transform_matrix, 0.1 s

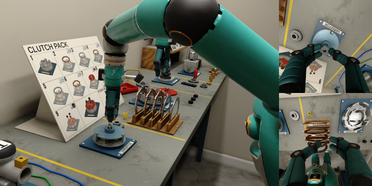R 497 -117 184, 0 0 -100, -4 -100 0, 20, tips 0 -19 145, 12 18 146, -12 18 147. L 561 161 96, 0 0 -100, -33 94 0, 15, tips 0 16 144, 12 -17 146, -12 -16 145. Base. Camera 277 854 406, 27 -91 -30, -95 -31 10
right matrix: 0.999 -0.042 0.001 0.497 -0.042 -0.999 0.000 -0.117 0.001 0.000 -1.000 0.184; gripper: 0.020; thumb: 0.000 -0.019 0.145; index: 0.012 0.018 0.146; middle: -0.012 0.018 0.147
left matrix: -0.943 -0.334 0.000 0.561 -0.334 0.943 -0.001 0.161 0.001 -0.001 -1.000 0.096; gripper: 0.015; thumb: 0.000 0.016 0.144; index: 0.012 -0.017 0.146; middle: -0.012 -0.016 0.145
base: 0.000 0.000 0.000

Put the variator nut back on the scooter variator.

left matrix: -0.899 -0.439 0.005 0.560 -0.439 0.899 -0.008 0.164 -0.001 -0.009 -1.000 0.090; gripper: 0.000; thumb: 0.000 -0.002 0.136; index: 0.012 0.000 0.139; middle: -0.012 -0.002 0.140
